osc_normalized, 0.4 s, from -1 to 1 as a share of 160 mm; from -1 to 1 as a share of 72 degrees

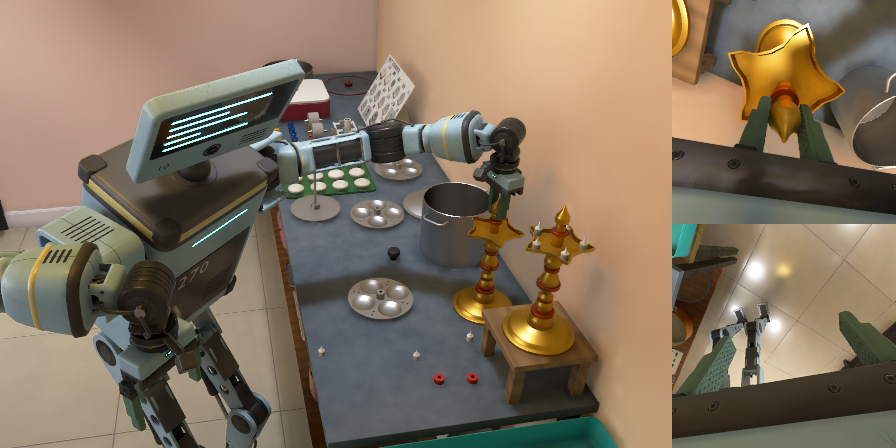R 373 -374 383, 0 0 -100, 0 -100 0, 110. L 562 564 307, 1 1 -100, -83 55 -1, 28. Base. Camera 994 -837 1169, -46 71 -54, 84 55 0

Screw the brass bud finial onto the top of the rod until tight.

[0.000, 0.000, 0.000, 0.000, 0.000, 0.000, -1.00, -0.002, 0.001, 0.005, 0.004, 0.002, -0.451, 0.60, 0.000, 0.000, 0.000]
